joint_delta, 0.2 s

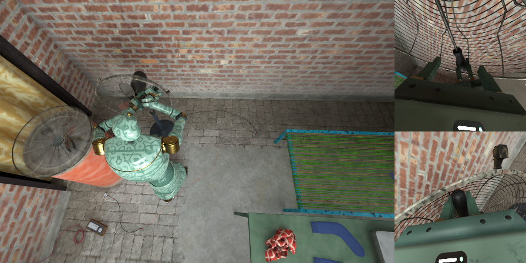R joints 66 12 -54 110 44 -129 -23, 582 -74 1193, 92 -13 -38, -39 -54 -74, 26. L joints 51 36 -60 123 5 -42 -4, 524 16 1162, 77 -64 3, 13 21 97, 88. Torso joints 374. Base. Camera -341 -459 2359, 40 3 -91, -1 -100 -4

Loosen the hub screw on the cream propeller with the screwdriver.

R501498496498498500499490 L503492498489498502498500 B500500500
